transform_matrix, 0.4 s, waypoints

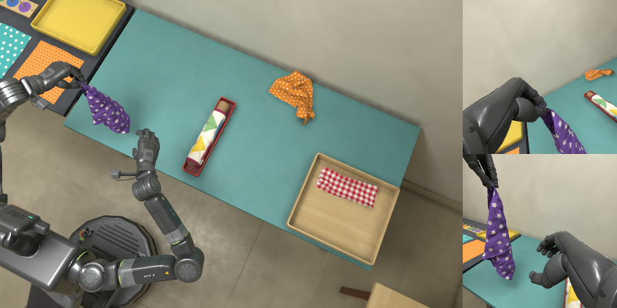R 525 -142 342, 25 61 -75, 92 9 38, 46, tips 15 16 124, 21 77 125, 4 77 125, -13 77 122, -28 80 109. L 597 64 502, 30 -30 -91, -94 8 -34, 0, tips 15 -39 125, 21 -51 126, 4 -47 126, -12 -47 122, -27 -49 110. Base. Camera 291 -616 1626, 25 11 -96, 43 -90 1
right matrix: -0.296 0.922 0.249 0.525 0.786 0.087 0.612 -0.142 0.542 0.377 -0.751 0.342; gripper: 0.046; thumb: 0.015 0.016 0.124; index: 0.021 0.077 0.125; middle: 0.004 0.077 0.125; ring: -0.013 0.077 0.122; little: -0.028 0.080 0.109
left matrix: -0.171 -0.937 0.305 0.597 -0.952 0.077 -0.296 0.064 0.254 -0.341 -0.905 0.502; gripper: 0.000; thumb: 0.015 -0.039 0.125; index: 0.021 -0.051 0.126; middle: 0.004 -0.047 0.126; ring: -0.012 -0.047 0.122; little: -0.027 -0.049 0.110
base: 0.000 0.000 0.000

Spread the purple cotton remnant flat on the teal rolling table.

right ring: -0.012 0.078 0.122
left thumb: 0.016 -0.055 0.120; index: 0.020 -0.043 0.123; middle: 0.005 -0.044 0.124; ring: -0.012 -0.048 0.122
